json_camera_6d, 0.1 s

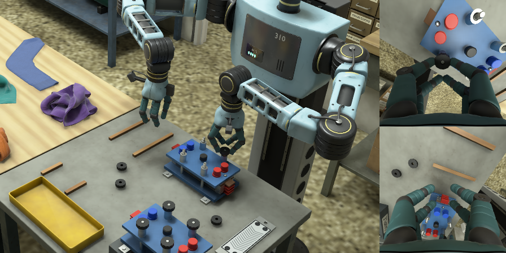R -103 -28 1711, -9 81 58, 39 -51 77, 27, tips 18 -22 131, 19 22 131, -19 22 131, -19 -21 131. L 102 55 1684, -9 81 58, -99 -13 4, 23, tips 18 19 131, 19 -20 131, -19 -7 127, -19 7 127. Base. Camera 1125, 9 -81 -58
{"right": {"position": [-0.103, -0.028, 1.711], "rotation": [-0.917, -0.292, 0.271, 0.389, -0.506, 0.770], "gripper": 0.027, "thumb": [0.018, -0.022, 0.131], "index": [0.019, 0.022, 0.131], "middle": [-0.019, 0.022, 0.131], "ring": [-0.019, -0.021, 0.131]}, "left": {"position": [0.102, 0.055, 1.684], "rotation": [-0.109, 0.574, -0.812, -0.990, -0.134, 0.039], "gripper": 0.023, "thumb": [0.018, 0.019, 0.131], "index": [0.019, -0.020, 0.131], "middle": [-0.019, -0.007, 0.127], "ring": [-0.019, 0.007, 0.127]}, "base": [0.000, 0.000, 0.000]}

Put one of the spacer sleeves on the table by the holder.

{"right": {"position": [-0.103, -0.028, 1.711], "rotation": [-0.917, -0.291, 0.272, 0.389, -0.507, 0.770], "gripper": 0.028, "thumb": [0.018, -0.022, 0.131], "index": [0.019, 0.022, 0.131], "middle": [-0.019, 0.022, 0.131], "ring": [-0.019, -0.022, 0.131]}, "left": {"position": [0.090, 0.056, 1.681], "rotation": [0.508, 0.540, -0.670, -0.857, 0.238, -0.458], "gripper": 0.008, "thumb": [0.018, 0.013, 0.129], "index": [0.019, -0.008, 0.127], "middle": [-0.019, -0.009, 0.128], "ring": [-0.019, 0.009, 0.128]}, "base": [0.000, 0.000, 0.000]}
